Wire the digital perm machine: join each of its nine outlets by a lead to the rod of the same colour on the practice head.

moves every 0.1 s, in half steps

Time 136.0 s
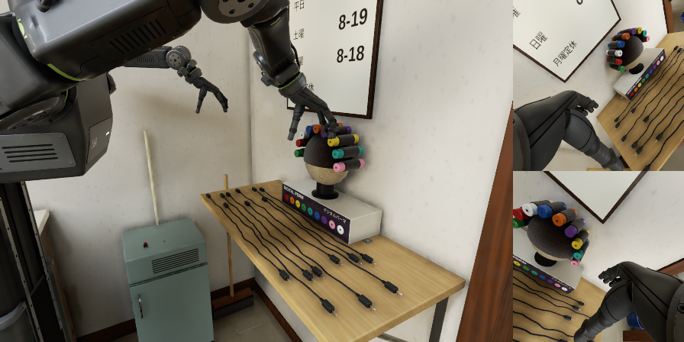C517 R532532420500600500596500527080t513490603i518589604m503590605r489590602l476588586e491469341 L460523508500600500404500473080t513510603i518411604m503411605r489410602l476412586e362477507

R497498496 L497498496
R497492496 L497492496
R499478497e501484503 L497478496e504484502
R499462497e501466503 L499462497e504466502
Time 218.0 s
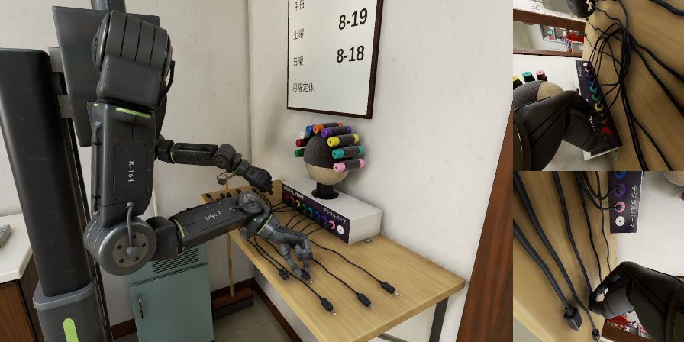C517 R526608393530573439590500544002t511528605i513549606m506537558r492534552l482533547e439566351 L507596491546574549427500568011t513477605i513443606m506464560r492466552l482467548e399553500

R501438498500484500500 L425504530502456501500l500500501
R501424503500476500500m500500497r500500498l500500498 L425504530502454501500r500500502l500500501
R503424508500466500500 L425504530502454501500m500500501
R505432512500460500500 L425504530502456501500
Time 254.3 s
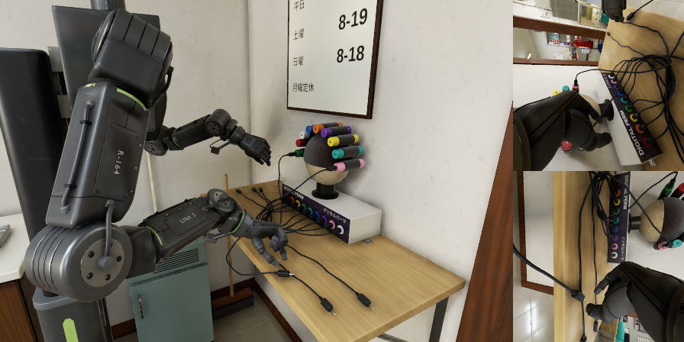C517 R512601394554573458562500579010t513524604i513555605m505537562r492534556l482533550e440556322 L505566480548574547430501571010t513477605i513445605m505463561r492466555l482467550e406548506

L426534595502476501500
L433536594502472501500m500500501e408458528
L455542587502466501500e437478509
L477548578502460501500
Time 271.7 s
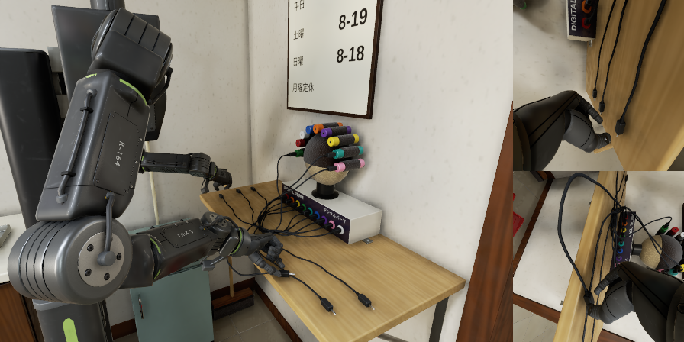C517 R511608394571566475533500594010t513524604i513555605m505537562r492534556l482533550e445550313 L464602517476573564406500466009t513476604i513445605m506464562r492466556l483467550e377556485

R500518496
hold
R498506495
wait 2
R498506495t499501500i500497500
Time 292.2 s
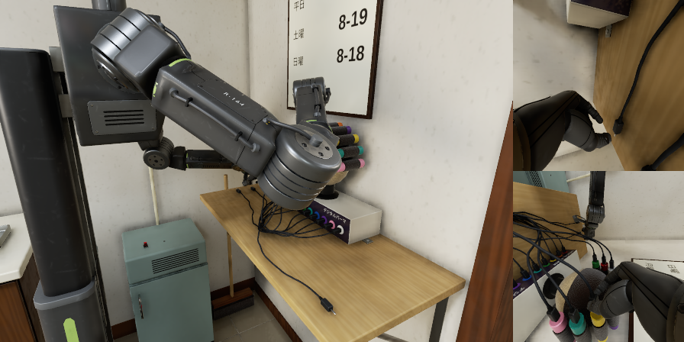C517 R544542446561573530455501589003t513528605i513550605m505537556r492535550l482534545e511531339 L496603537473573563408500460009t513477605i513445605m505464563r492466555l482467550e411558491

R504504496 L496530494500496500500
R508502497 L498528495
R509502500 L498524495
R509502500 L498516495
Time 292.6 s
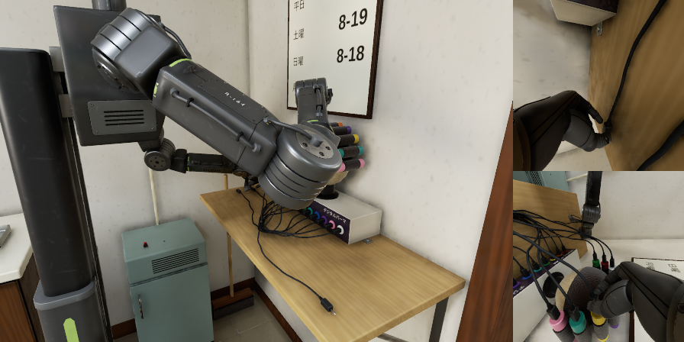C517 R545542447561573530455501589003t513528605i513550605m505537556r492535550l482534545e512531339 L496608536471573562409500458009t513477605i513445605m505464563r492466556l482467550e412559489

R507500499
R510500498 L497502496
R510500498
R508500497t500508497i501494498 L499500497
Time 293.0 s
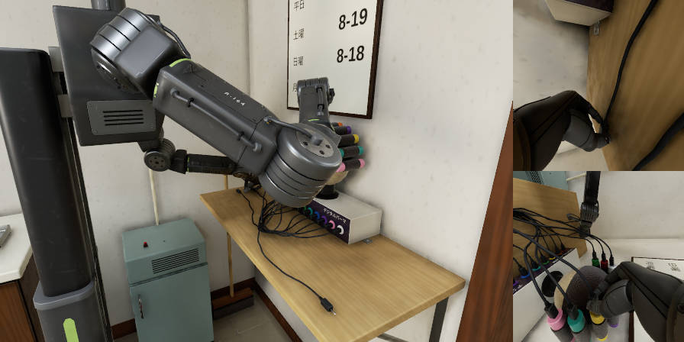C517 R546542448561573530455501589003t514528605i513550605m505537556r492535550l482534545e512531340 L496609536472573562409500458009t513477605i513445605m505464563r492466555l482467550e412559489

Rt499509497i501492498
Rt499510497i502491497m500500499r500500499l500500499
Rt499510497i502489497m500500498r500501498
R503502495t500511497i502488496
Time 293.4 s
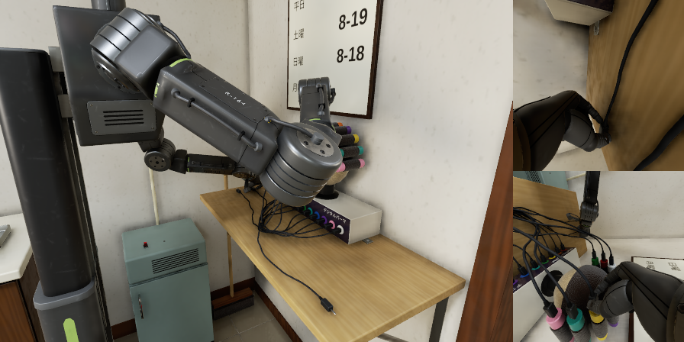C517 R547542448561573530455501589002t514529604i514550605m505537555r492535549l482534544e512531341 L496609536471573562409500458009t513477605i513445605m505464563r492466556l482467550e412559489

Rt500512496m500500498l500501499
R503502495t500516495i502485494
R506502496t501525489i504476488m501500500
R511502496t503532483i506469482
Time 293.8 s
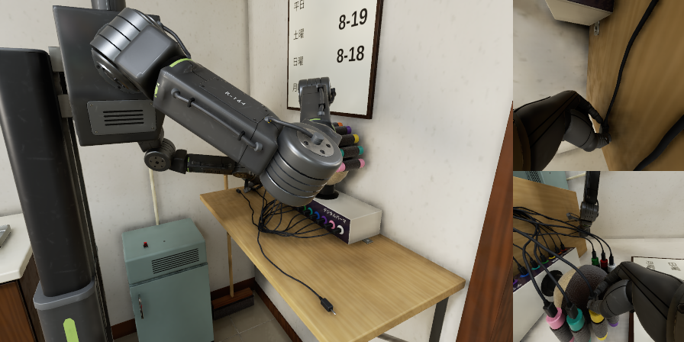C517 R547542448561573530455501589001t514530605i514550605m505537553r492536548l482535543e512531341 L496609536472573562409500458009t513477605i513445605m505464563r492466556l482467550e412559489

R513502497
R514502498t503532483i506469482
R518504500m499500499
R521504499r499500499
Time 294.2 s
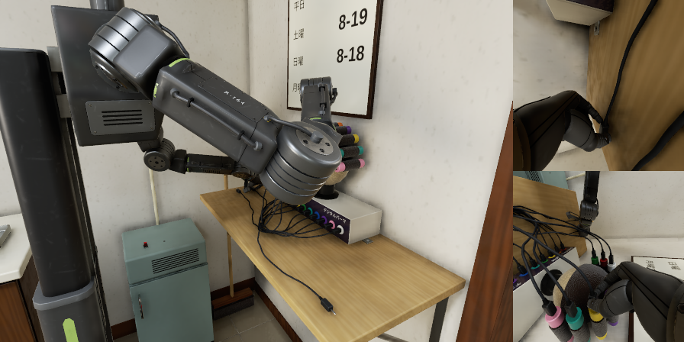C517 R548542448561573530455501589000t515531604i514549605m506537553r492536548l482535543e513530342 L496609536472573562409500458009t513477605i513445605m505464563r492466556l482467550e412559489

R522504500
R521506499
hold
R517506497
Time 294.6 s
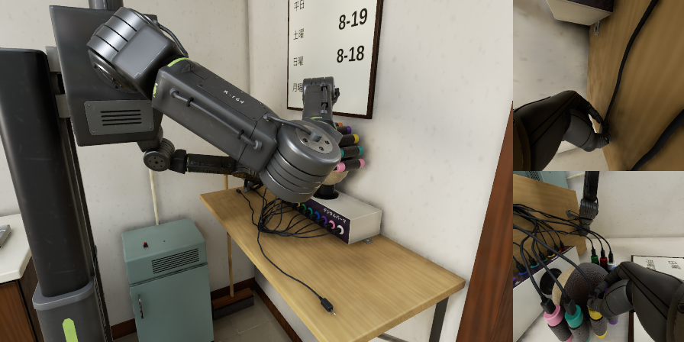C517 R549542449561573531455501589000t515531604i514550605m505537553r491536547l482535543e513530342 L496609536472573562409500458009t513477605i513445605m505464563r492466556l482467550e413559489

Rt501530484
hold
Rt502531483
Rt501525489i504475488 Lt500496500
R511504496t500509497i501491497 L502504496t500494500i500503501
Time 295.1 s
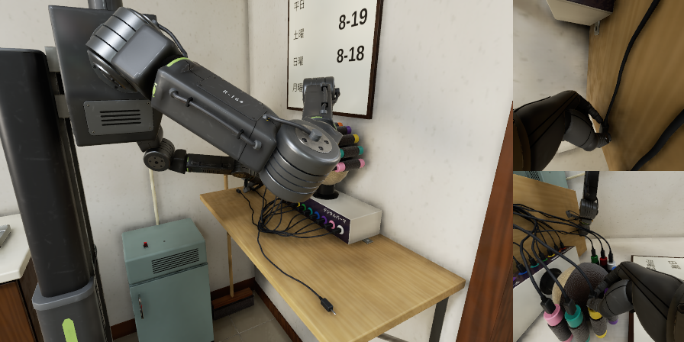C517 R549542449561573531455500589000t515531604i514550605m505537553r491536547l482535543e513530342 L496609536472573562409500458008t513475605i513445605m505464563r492466555l482467550e413559489

R504504496t500499500i500501500
R501504494t500499500i500501500 L501504498t500494499i500504500
R494502490t499498500i500501500 Lt499495500i500506500
R473492478t499497500i500501500 Lt500499500i500504500
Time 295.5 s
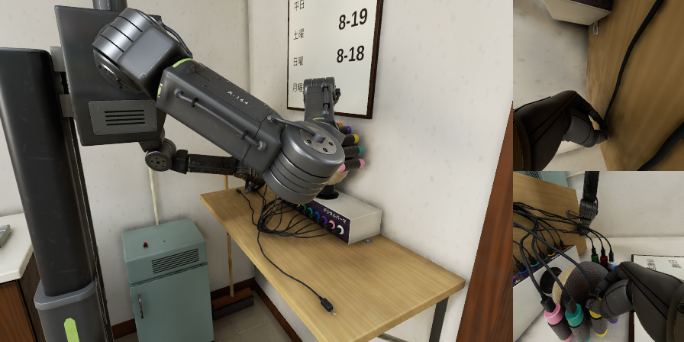C517 R549542449561573530455501589004t515529604i514553606m505537553r491536547l482535543e513530342 L497610537471573562409500458002t512471605i513449606m505464563r492466555l482467550e413559489

R452484461502502501500t499494500i500503499m500500502r500499501l500499501 Lt501495498i501506498m500500499
R435484437502508501500t498495500i499503499m500500505r500500503l500499503 Lt502490496i502510496m500500497r500500497l500500498
R432494417500514500500i499502499r500499503 L496500496t502489496i502510496
R443518403500526500500i499500500m500500505r501498504 Lt501493498i501506498m500500497l501500498
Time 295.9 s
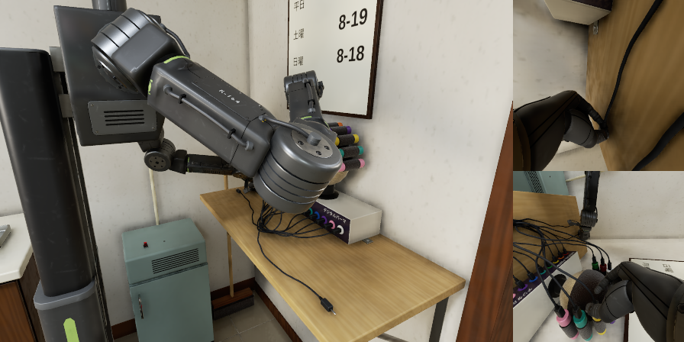C517 R538539438563573527460501592010t514524604i513557605m505537557r491535550l481534546e510530333 L496610536472573562409500458001t513471604i514450605m505464560r492466553l482467548e412559489

R461540394500536500500m500501503r501498504l501498503 L498496495t501495499i501505499m500500497r500500498l501500498
R475556392502542501500t499500500m500500502l501499503 L495480493502504501500r500500498
R481562390502546501500m500500502r500500502l501499503 L487458489502510501500i500505498m500500498r500500498
R483562391502546501500m500500502r500500502 L478432480500518500500m500500498r500499498l500499499
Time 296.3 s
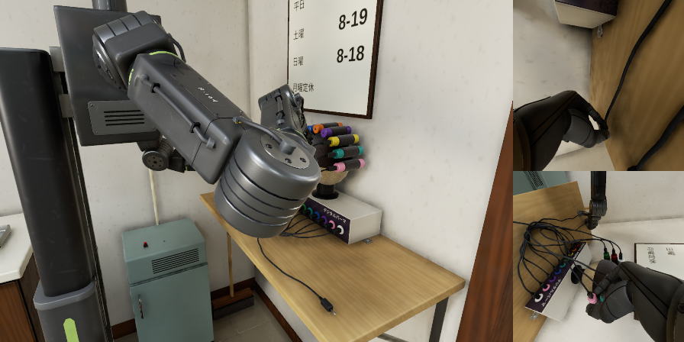C517 R533548420567573512483500599010t513524604i513556605m505537560r492534554l482533549e499529316 L495605536474573563408500462002t513471605i513449606m505463557r492466551l483467546e410558490

R482564393500548500500 L472414471500526500500t501494498i500506498
R486564397500548500500m500500502l500500501 L474408454500534500500t501492497i501507498l500499499
R491566406500548500500 L481414439502540501500t501491497i501508498m500499498r499499498l500499499
R499566417500548500500 L491422428502544501500t501490497i502509497l500499498
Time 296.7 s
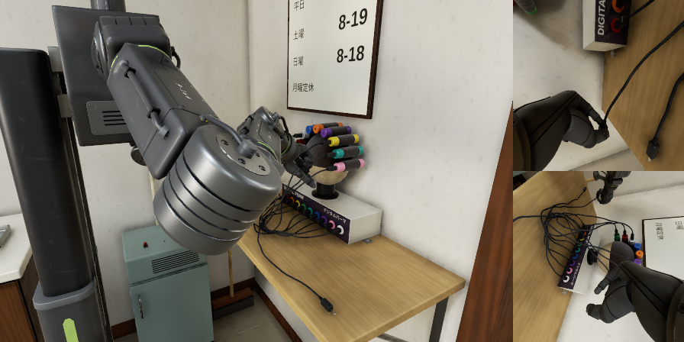C517 R531558404568573493510499599010t513524604i513556605m505537562r492533555l482533550e488527305 L491589528488573567402500482002t513470604i513449606m505463555r492465549l482466545e399555496

R502566428498548499500 L495430424501546503500t501490497i502511497m500500498e472466548
R505564436498548499500 L495434420499546502500t501489497i502512496m500500498r500499498e478462549
R505564440498548499500 L495436420499546502500t501489496l500500499
R504564442500548500500 L495436420500546500500
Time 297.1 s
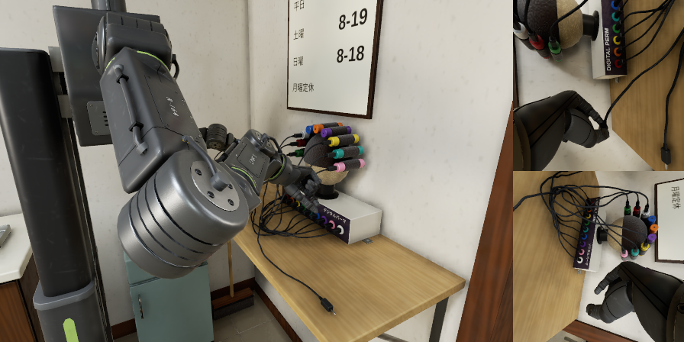C517 R532569394563573475537500593010t513524604i513556605m505537562r492533555l482533550e480533304 L491577515506573568400500509001t513470604i513450606m505463553r491464547l482465543e393550502

R504564442500548500500 L496436422500546500500
R504564442500548500500 L497434420500546500500
R504562442500546500500 L497436420500546500500
R506562443500546500500e463574562 L500436420500548500500
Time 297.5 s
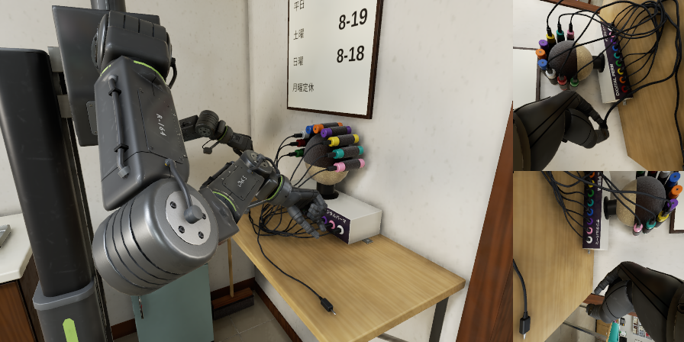C517 R532579384554573458562500579010t513524604i513556605m505537562r492533555l482533550e472540307 L491565502525573564407500536001t513470604i513450606m505462553r491464547l482465543e391545508

R506562443500546500500e447582570 L506436420499548502500
R505562445500546500500e434588583 L522436419499546502500
R505562445498546499500e428586591 L540436419500546500500
R504564446498544499500e430580601 L556436418500546500500
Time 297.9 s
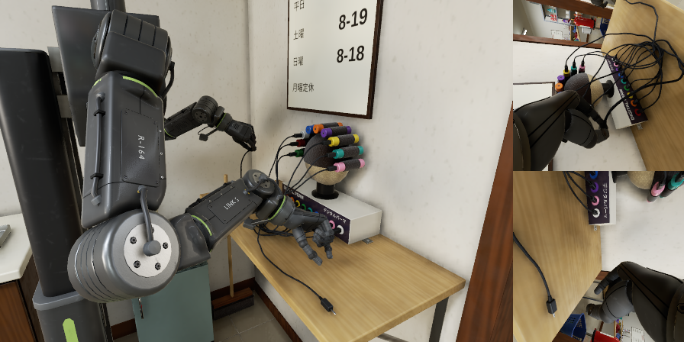C517 R533589375540573445581500558010t513524604i513556605m505537562r492533555l482533550e459550314 L496554489541573554421500561001t513470604i513450606m505462553r491464547l482465543e397541512

R505568449500540500500e437570605 L568436417500548500500
R503568463500528500500e449558598 L575436417500548500500
R500562478e466544586 L577436417500548500500
R498542490e488532565 L583438423500544500500
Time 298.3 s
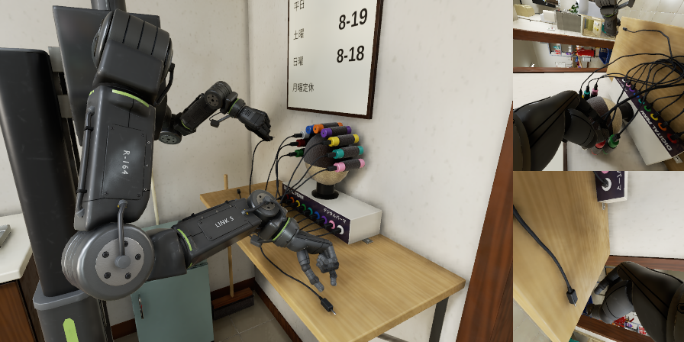C517 R534600370531573439589500545010t513524604i513556605m505537562r492533555l482533550e447558326 L509542475555573541440500580001t513470604i513450606m505462553r491464547l482465543e416539513

L591446433500540500500
R498508495500500500500 L595464458500530500500
R498504495 L591482483500520500500
L573496501
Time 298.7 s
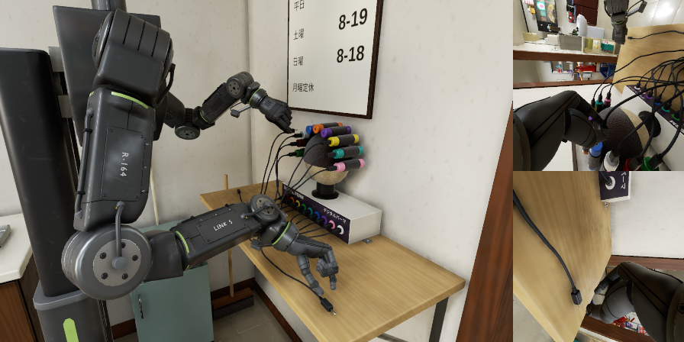C517 R534602370531573439589500545010t513524604i513556605m505537562r492533555l482533550e445559328 L526536469561573531455499589001t513470604i513450606m505462553r491464547l482465543e434535510

L553502506
L530502503
L513502497
L503502495500500500500t500493498i501508497
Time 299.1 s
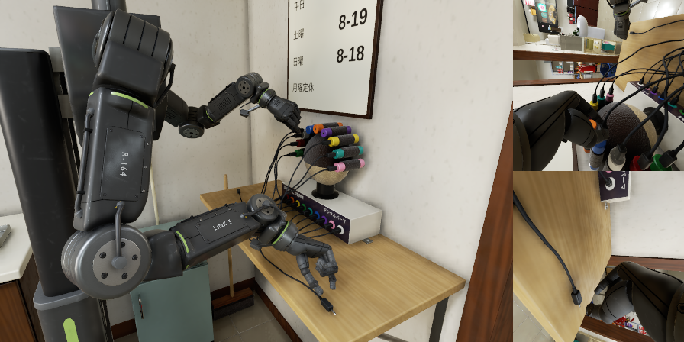C517 R533601370531573439589500545010t513524604i513556605m505537562r492533555l482533550e445559328 L531537471561573531455500589001t513470604i513450606m505462553r491464547l482465543e438533509

Lt500496499i501505498m500500501
L499502493m500500502r500501501l500500501
Lr500501502
Lm500500502l501500502
L498502490
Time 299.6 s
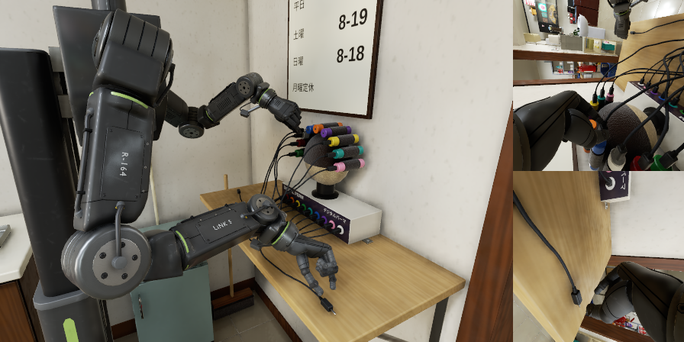C517 R533601370531573439589500545010t513524604i513556605m505537562r492533555l482533550e445559327 L531537471561573531455500589002t513471604i514449605m505463555r492465549l482465544e438533509

R498504495
hold
hold
R497504496
hold
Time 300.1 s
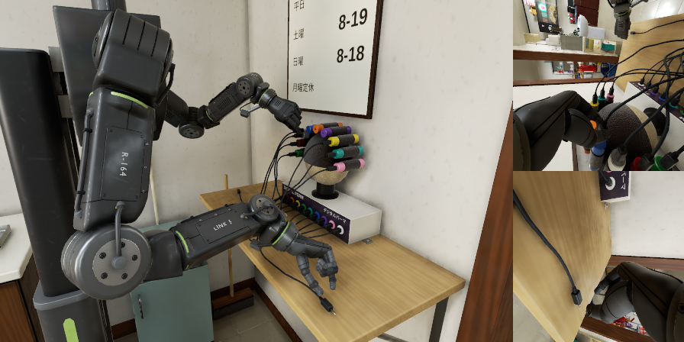C517 R533602370531573439589500545010t513524604i513556605m505537562r492533555l482533550e445559328 L531537471561573531455500589002t513471604i514449605m505463556r492465549l482465545e438533509

hold
L496506494
L496508494
L498508495
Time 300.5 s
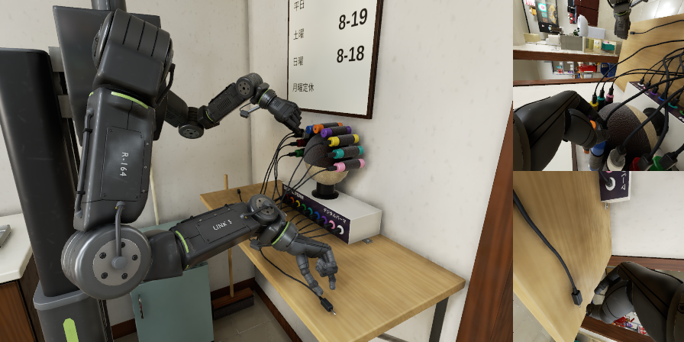C517 R533602370531573439589500545010t513524604i513556605m505537562r492533555l482533550e445559328 L531537471561573531455500589002t513471604i514449605m505463556r492465549l482465545e437534509

L502504496
L506502496
L508502497t501494499i500505499r500500501l500501500
L508502497
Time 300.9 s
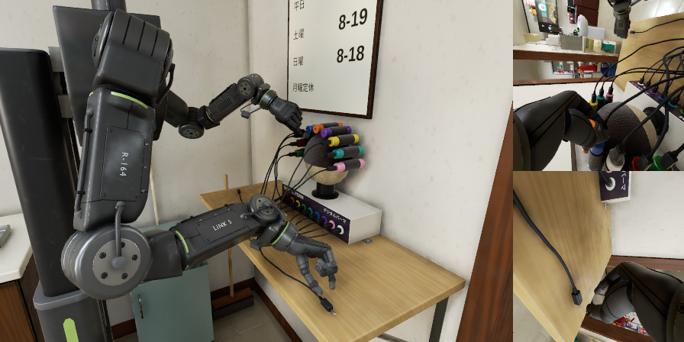C517 R533602370531573439589500545010t513524604i513556605m505537562r492533555l482533550e445559328 L532538471561573530455500589003t513471604i514449605m505463556r492465550l482466545e438533509

L508500497
L508498497
L508496497
Lt500494498i501507498
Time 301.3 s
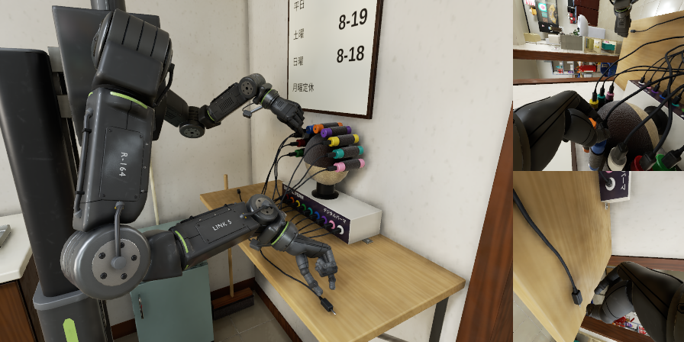C517 R533601370531573439589500545010t513524604i513556605m505537562r492533555l482533550e445559328 L533537471561573530455500589002t514470605i513449606m505463556r492465550l482466545e439533509

Lt499493497i501509497m500500499r500500499l500499500
Lt499494498i501507498
Lt498493498i501508498l500499499
Lt498491497i501509497m500500499r500500498
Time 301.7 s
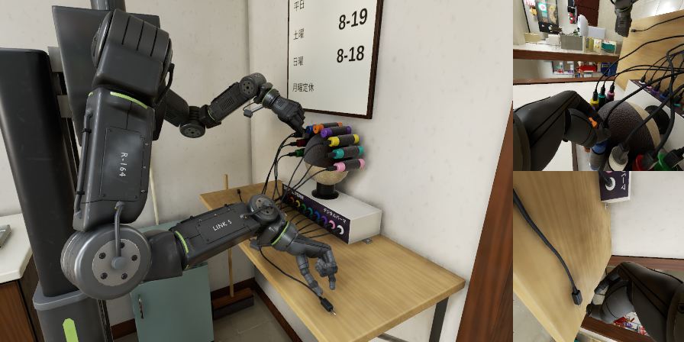C517 R533602370531573439589500545010t513524604i513556605m505537562r492533555l482533550e445559328 L534537472561573530455500589002t514471604i513449605m505463555r492465549l482465545e439533509

L502500496t499487495i502513495
L504500500t500477490i504522490r500500499
L506500501t502469483i506530483
L510500503m500500499r500499499l500500499
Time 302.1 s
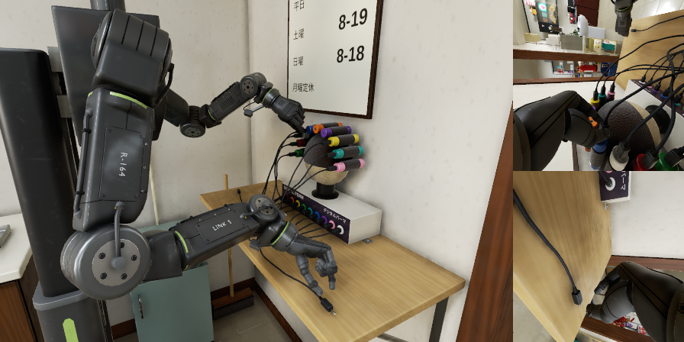C517 R533601370531573439589500545010t513524604i513556605m505537562r492533555l482533550e445559328 L534537472561573530455500590000t514469604i514450605m505463554r492465548l482465544e439532509

L512502504
L513504506i506531482
L513504506t502471484
R500504496 L514504507
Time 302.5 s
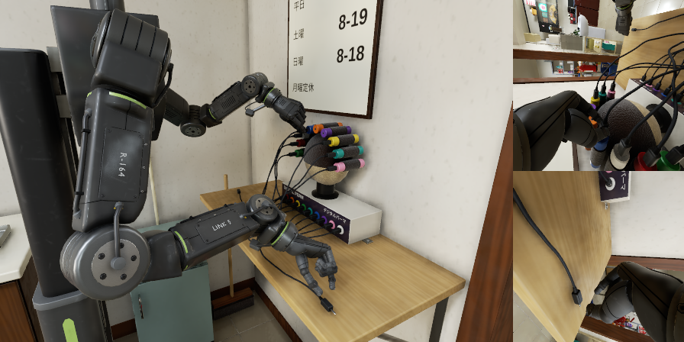C517 R533601370531573439589500545010t513524604i513556605m505537562r492533555l482533550e445559328 L535536473561573530456500590000t515469604i514450605m505463553r492464547l481465543e440532509

L516504508
hold
hold
hold
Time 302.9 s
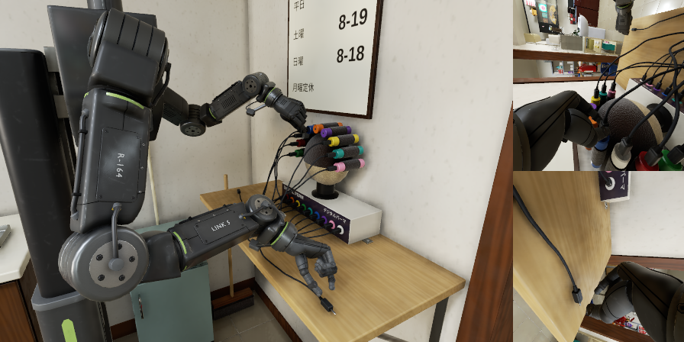C517 R533601369531573439589500545010t513524604i513556605m505537562r492533555l482533550e446559328 L536536473561573530456500590000t516468603i514450605m505463553r492464547l481465543e441532508

L506506501t500477489i504524488m500500499
L501506494t500492497i501509497m500500499
L497506492t499500500i499500500m500500501
L494504490i500501500m500500501
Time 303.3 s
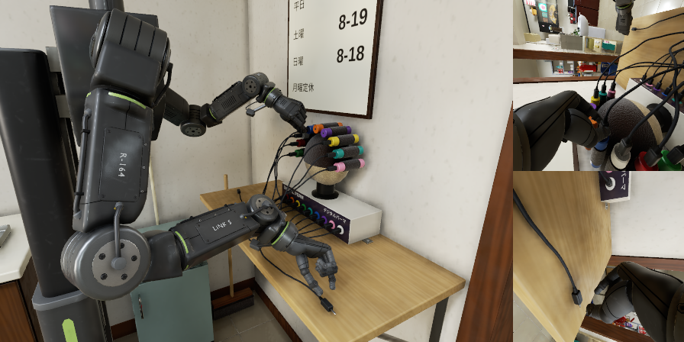C517 R533602370531573439589500545010t513524604i513556605m505537562r492533555l482533550e446559328 L536536473561573530456500590001t516469604i513449605m506463553r492464547l481465543e440532508

L485504486t500499500i500501500
L476504481
L472504480
L473504482i501503499
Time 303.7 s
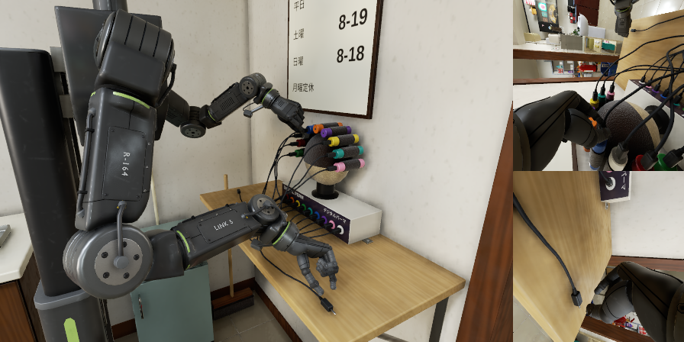C517 R534602370531573439589500545010t513524604i513556605m505537562r492533555l482533550e445559328 L533537471561573531455500589003t516470604i513447606m506463554r492464547l481465543e439533509

Lt501497499
Lt499501500i500502500m500500502r500500501l500500501
L499502493t498502500m500501504
Lm500501504
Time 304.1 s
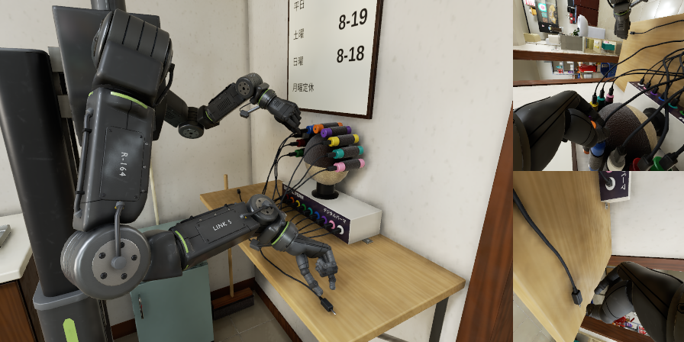C517 R533602370531573439589500545010t513524604i513556605m505537562r492533555l482533550e445559328 L531537470561573531455500589000t515469604i514450605m506463555r492464548l481465544e438533509

Lr500500501l500500501
Lt498500501i500502500m500500505r500502507l501502506
Lt499498500i501505499
L498500495t500484494i503518492m500500502r500501504l501501503
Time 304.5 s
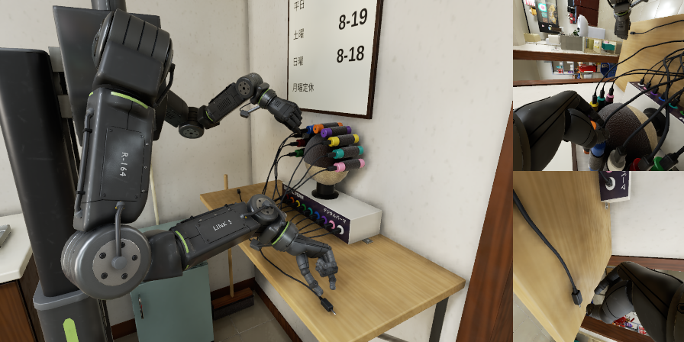C517 R533602370531573439589500545010t513524604i513556605m505537562r492533555l482533550e445559328 L531537470561573531455500589000t513470604i514452606m506464561r492466553l482467548e438533509

L502500496t503471485i506529483m500500498r500500498l500499498
L504500497t504472485i506528483l501500498
L507500499t503475488i505525486m500500497l501500498
L511500501m500500497r500500498l501500498
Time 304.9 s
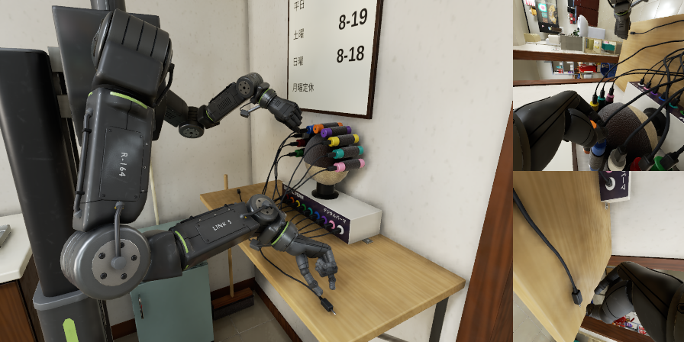C517 R533601370531573439589500545010t513524604i513556605m505537562r492533555l482533550e445559328 L531537470561573530455500589000t513467603i514455605m506464559r492466552l482467547e438533509

L514500503t503476489i505524487r500500498
L518500504t502479491i504522489m500500497r500500498l500500498
L521502506t501482492i503519491r500500498l500500498
L525504508t501484494i503517493m500500498r500500498
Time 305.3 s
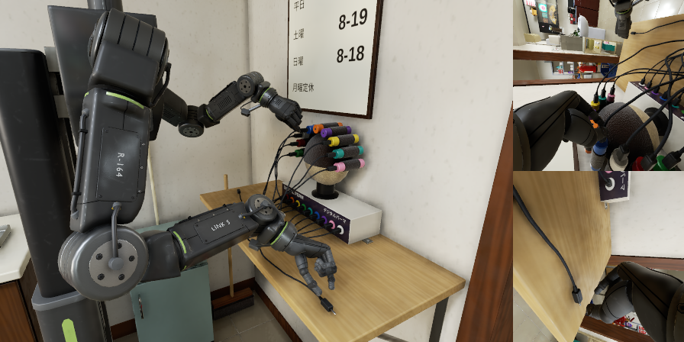C517 R533601369531573439589500545010t513524604i513556605m505537562r492533555l482533550e445559328 L532536471561573530456500590000t514468604i514455605m506463555r492466549l482467545e439532509

L526506511t501486495i502515494m500500498l500499499
L522506509t501488496i502513495m500499498r499499499l500499499
Lt498490497i502511496
Lt497493498i500507497l500499499
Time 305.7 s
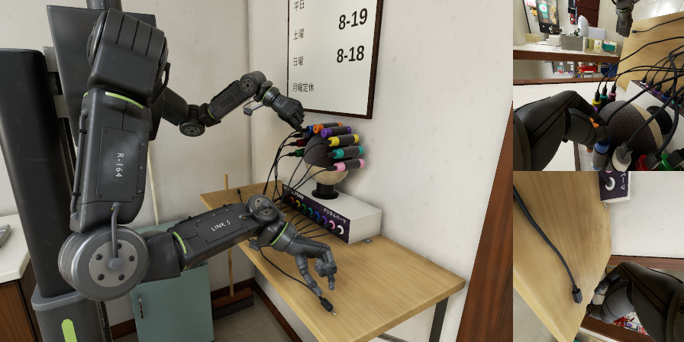C517 R533601369531573439589500545010t513524604i513556605m505537562r492533555l482533550e446559328 L534535471561573530456500590000t517468604i516456605m506463553r491465548l482466543e440532509

L516510508t497494498i499505498r500499500l500499500
Lt497494498m500500501
Ll500500501
L515508505t497493498i500506498
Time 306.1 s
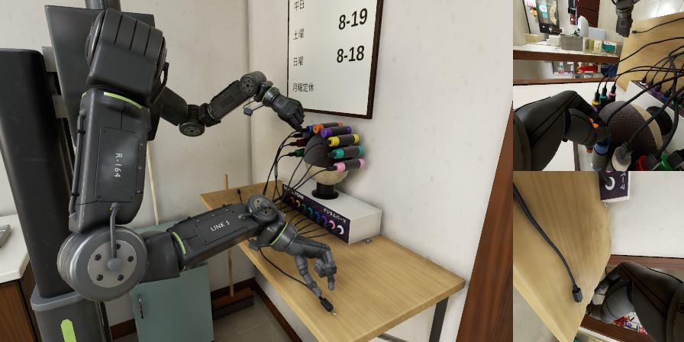C517 R533601369531573439589500545010t513524604i513556605m505537562r492533555l482533550e446560328 L534536471561573530456500590000t516469604i515456605m506463554r491464548l482465543e440532508

L509506500t497496499i500502499m500500502r500500501l501501502
L503504495t497502500i499494501m500500505r500500503l500501502
L499502493t497507500i498489501r500502506l500501504
L493500492t497508500i498488501m500500505l500501502
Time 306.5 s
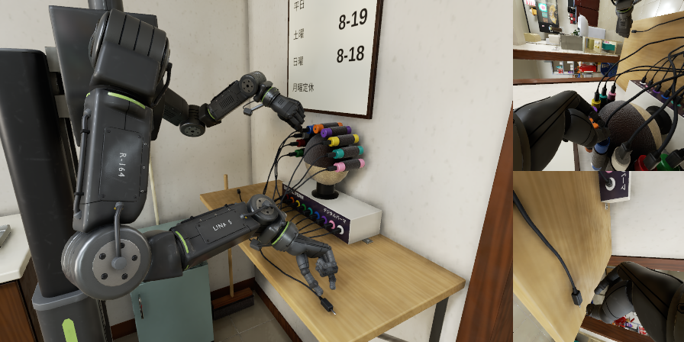C517 R534602370531573439589500545010t513524604i513556605m505537562r492533555l482533550e446560328 L533536471561573530455500589000t515471604i514455604m506463558r492465551l482466546e440532509

L471492486t497508500i497487501m500500504r500501504l500500502
L445484480t499503500i498487501m500500502l500500501
L412486483500494500500i499496500m499500501r500500502
L394498498502486501500t500499500i500501500m500501501r500500501l500500501
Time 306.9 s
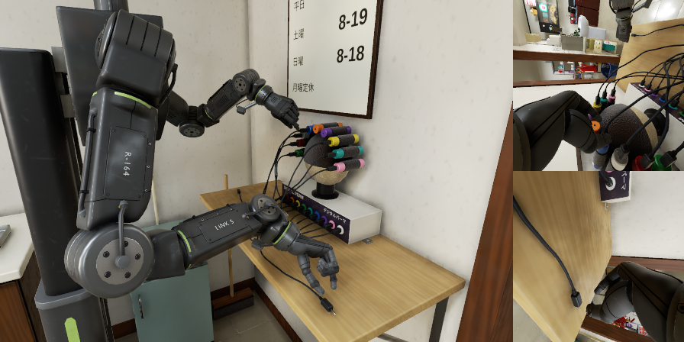C517 R534602370531573439589500545010t513524604i513556605m505537562r492533555l482533550e445559328 L526534470561573531454500589013t512477604i512441605m506463561r492466555l481466548e436533511

L393524527502478501500i500503500e390516537
L404546553501470503500l501501502
L416564570501466503500i500502500
L422570575501462503500
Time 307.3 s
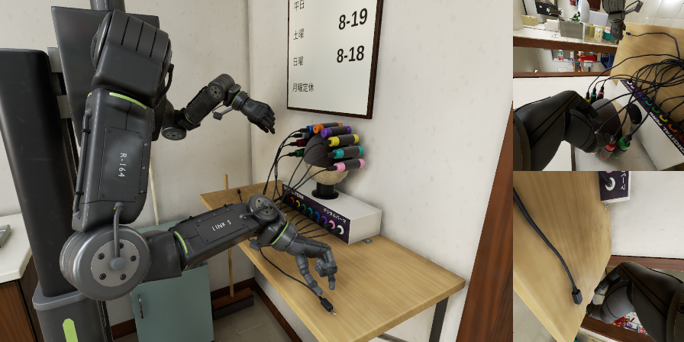C517 R533601370531573439589500545010t513524604i513556605m505537562r492533555l482533550e445559328 L508539478555573540440501580010t512477604i512444605m506464562r492466555l482467550e417536515

L423572578502462501500
L426572577502460501500
L434576574502458501500
L445580571501456503500
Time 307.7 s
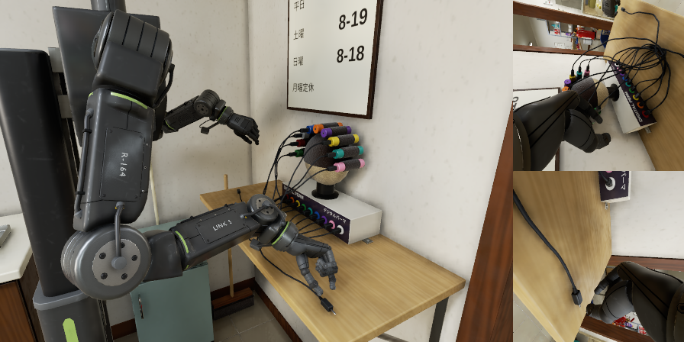C517 R533601370531573439589500545010t513524604i513556605m505537562r492533555l482533550e445559328 L495552494544573552423501564010t512477604i512445605m506464562r492466555l482467550e395535517

L460586567501454503500
L471586564501454503500
L476588562504454502500
L477588560504452502500
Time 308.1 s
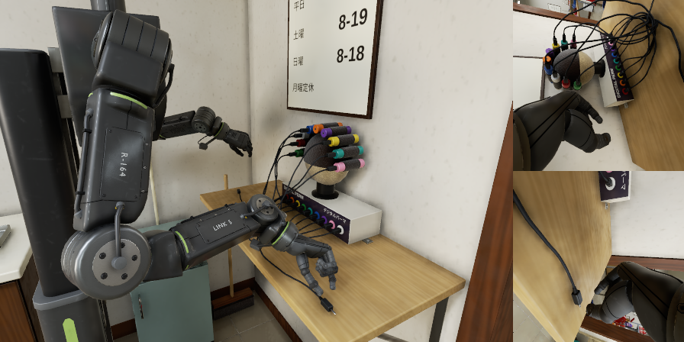C517 R533602370531573439589500545010t513524604i513556605m505537562r492533555l482533550e445559328 L489566507527574562408501540010t512477604i512445605m506464562r492466555l482467550e386539512

L477588560502452501500
L477588560502452501500
L477588560502452501500
L479588561502454501500
